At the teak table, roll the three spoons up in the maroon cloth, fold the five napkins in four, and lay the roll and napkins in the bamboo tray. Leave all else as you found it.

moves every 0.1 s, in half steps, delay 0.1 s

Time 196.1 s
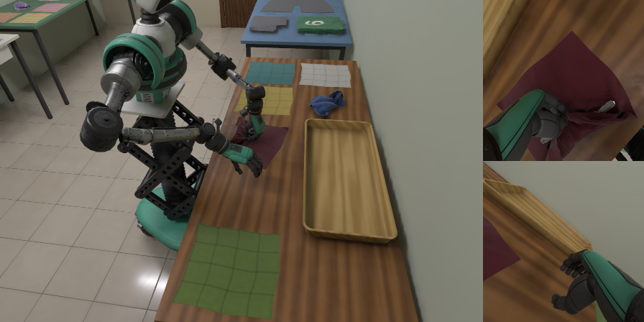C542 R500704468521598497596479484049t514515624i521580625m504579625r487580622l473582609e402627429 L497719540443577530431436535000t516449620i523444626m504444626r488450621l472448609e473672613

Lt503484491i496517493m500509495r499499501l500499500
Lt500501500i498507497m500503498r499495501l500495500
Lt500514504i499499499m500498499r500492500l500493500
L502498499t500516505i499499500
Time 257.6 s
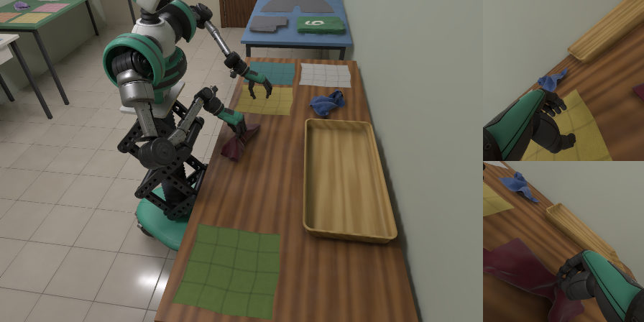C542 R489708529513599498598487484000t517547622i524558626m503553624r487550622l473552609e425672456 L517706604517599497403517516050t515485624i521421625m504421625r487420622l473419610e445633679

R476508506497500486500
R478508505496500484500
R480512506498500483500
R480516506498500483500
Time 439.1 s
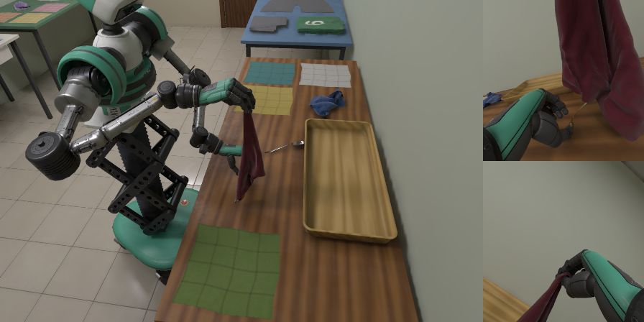C542 R501622447578562494562422496000t515555618i525553625m504555625r488549622l473552609e378630406 L498709470538586467407535487023t515471624i521434625m504433625r488432621l472430609e447667567

R506486499499500494500 L494492501534516509500e518474486
R504488500499500494500 L496494500531514508500m500501500r500501500l500501500
R504488500 L497496499528514506500t500497500
R503492501500500496500 L496498500523512506500t500500501
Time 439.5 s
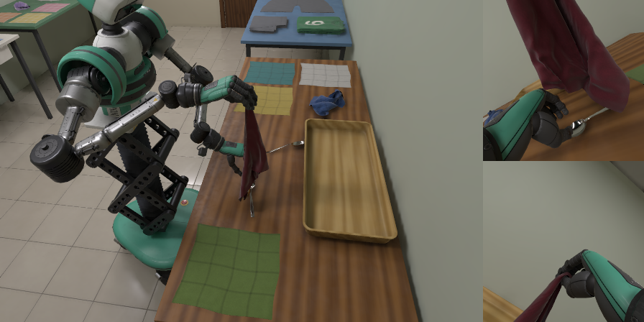C542 R503619447581559494559419496000t515555618i525553625m504555625r488549622l473552609e380633406 L497708470530594485405531505023t515472624i521434625m504434625r488433621l472431609e450662565

R502494499 L498496501516508505500t500497500i500501500m500501500
R502496499 L498496501511504503500t500501500
Rl500499500
R501498502
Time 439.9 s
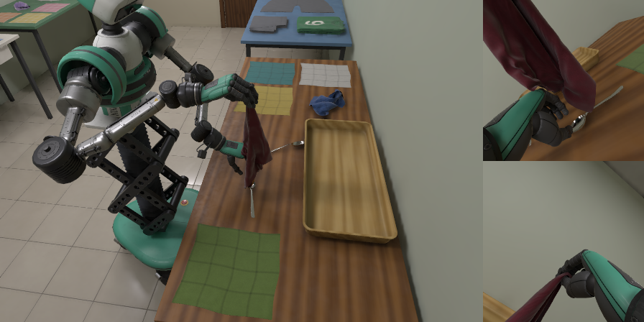C542 R503618447582557494557418496000t515555618i525553625m504555625r488549622l473552609e380634407 L496707471526597495405526515021t515470624i521435625m504435625r488434621l472432609e451660562

L500500500
hold
hold
hold
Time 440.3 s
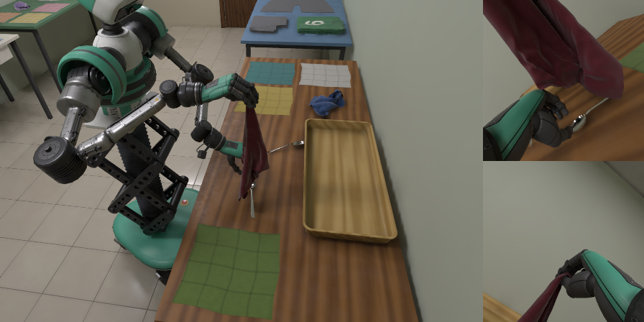C542 R504618447582557494557418496000t515555618i525553625m504555625r488549622l473551609e381634407 L496707471526597496405526515022t515471624i521435625m504435625r488434621l472432609e451660562

hold
hold
hold
hold
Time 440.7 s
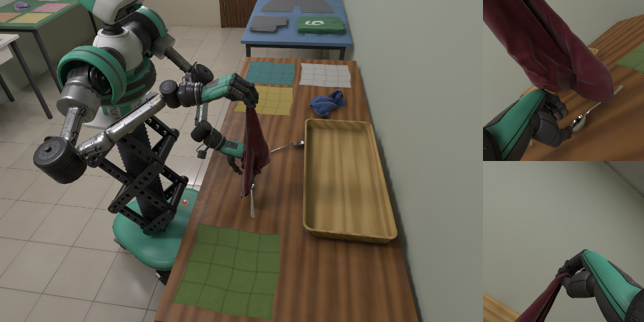C542 R504618447582557494557418496000t515555618i525553625m504555625r488549622l473551609e381634407 L496707471526597496405526515022t515472624i521435625m504435625r488434621l472432609e451660562

hold
hold
hold
hold
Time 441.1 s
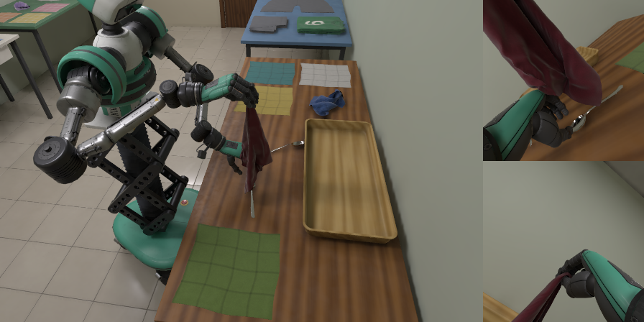C542 R504618447582557494557418496000t515555618i525553625m504555625r488549622l473551609e381634407 L496707471526597496405526515022t515472624i521435625m504435625r488434621l472432609e451660562

hold
hold
hold
hold
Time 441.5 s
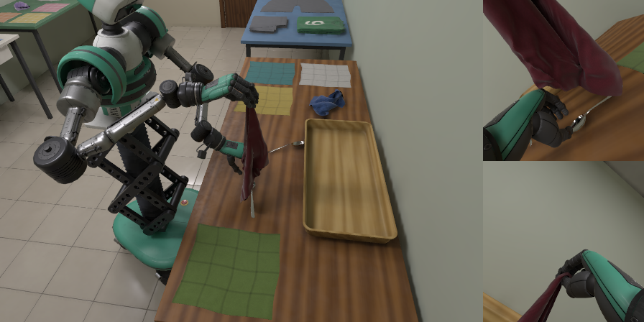C542 R504618447582557494557418496000t515555618i525553625m504555625r488549622l473551609e381634407 L496707471526597496405526515022t515472624i521435625m504435625r488434621l472432609e451660562

hold
hold
hold
hold
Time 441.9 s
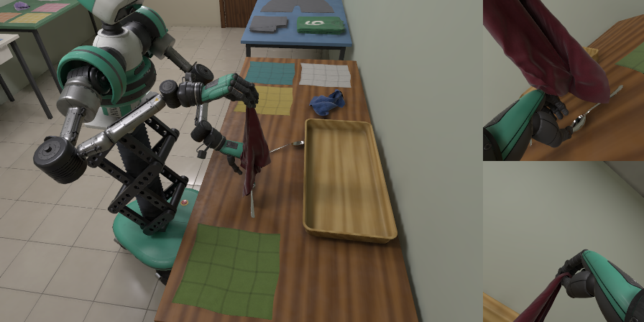C542 R504618447582557494557418496000t515555618i525553625m504555625r488549622l473551609e381634407 L496707471526597496405526515022t515472624i521435625m504435625r488434621l472432609e451660562

hold
hold
hold
hold
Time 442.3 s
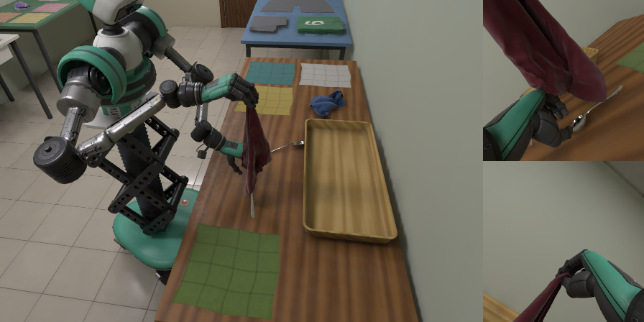C542 R504618447582557494557418496000t515555618i525553625m504555625r488549622l473551609e381634407 L496707471526597496405526515022t515472624i521435625m504435625r488434621l472432609e451660562

hold
hold
hold
hold
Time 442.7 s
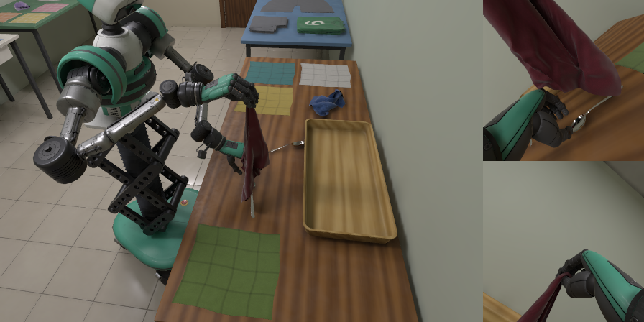C542 R504618447582557494557418496000t515555618i525553625m504555625r488549622l473551609e381634407 L496707471526597496405526515022t515472624i521435625m504435625r488434621l472432609e451660562

hold
hold
hold
hold
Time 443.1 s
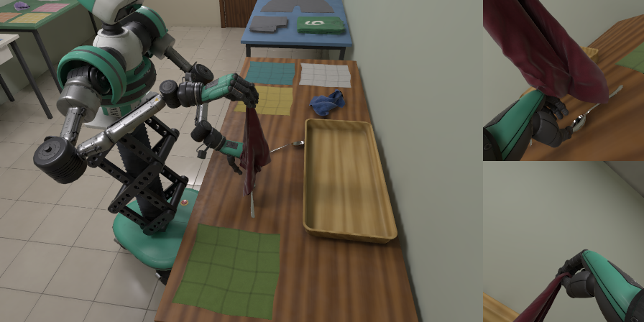C542 R504618447582557494557418496000t515555618i525553625m504555625r488549622l473551609e381634407 L496707471526597496405526515022t515472624i521435625m504435625r488434621l472432609e451660562

hold
hold
hold
hold
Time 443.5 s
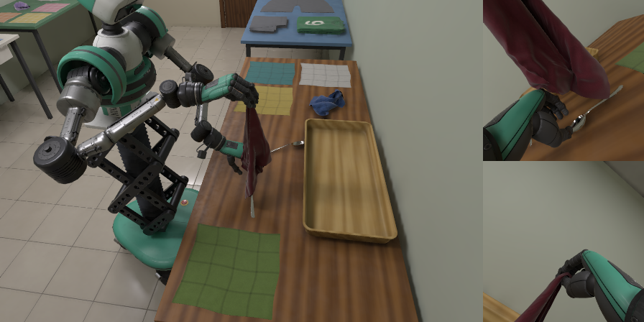C542 R504618447582557494557418496000t515555618i525553625m504555625r488549622l473551609e381634407 L496707471526597496405526515022t515472624i521435625m504435625r488434621l472432609e451660562

hold
hold
hold
hold
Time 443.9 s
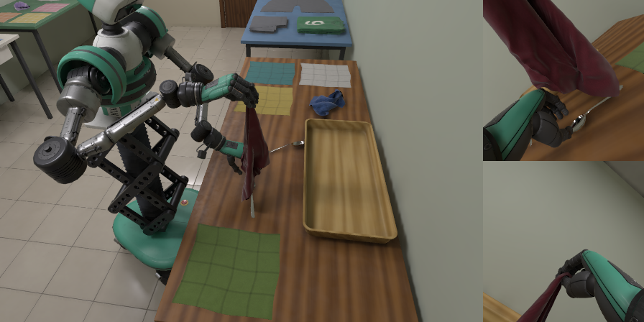C542 R504618447582557494557418496000t515555618i525553625m504555625r488549622l473551609e381634407 L496707471526597496405526515022t515472624i521435625m504435625r488434621l472432609e451660562

hold
hold
hold
hold
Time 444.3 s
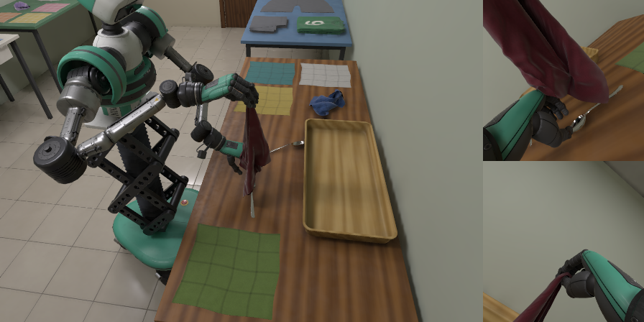C542 R504618447582557494557418496000t515555618i525553625m504555625r488549622l473551609e381634407 L496707471526597496405526515022t515472624i521435625m504435625r488434621l472432609e451660562

hold
hold
hold
hold
